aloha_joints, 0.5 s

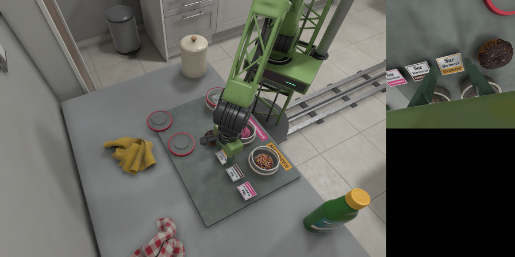R joints -6 34 112 0 34 -144, 779 74 38, 0 0 -100, -50 -87 0, 58. Torso joints 632. Camera 1205 221 834, -48 -32 -82, -55 84 0
[-0.102, 0.602, 1.949, 0.003, 0.593, -2.519, 0.56, 0.632]

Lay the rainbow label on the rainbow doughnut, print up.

[-0.103, 0.614, 1.955, 0.003, 0.576, -2.518, 0.56, 0.632]
